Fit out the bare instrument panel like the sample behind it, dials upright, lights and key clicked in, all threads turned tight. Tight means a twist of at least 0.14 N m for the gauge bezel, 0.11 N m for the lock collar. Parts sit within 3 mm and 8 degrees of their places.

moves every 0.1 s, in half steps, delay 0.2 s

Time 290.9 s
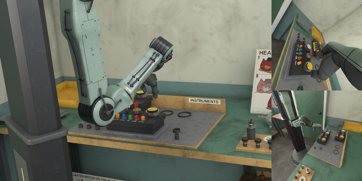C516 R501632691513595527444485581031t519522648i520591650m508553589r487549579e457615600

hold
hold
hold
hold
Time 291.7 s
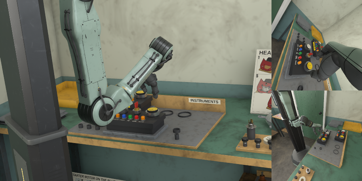C516 R501632690513595527444485582031t519522648i520591650m508553589r487549579e457615600

hold
hold
hold
hold
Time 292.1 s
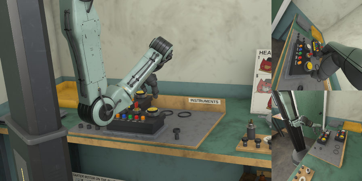C516 R501632690513595527444485582031t519522648i520591650m508553589r487549579e457615600

done
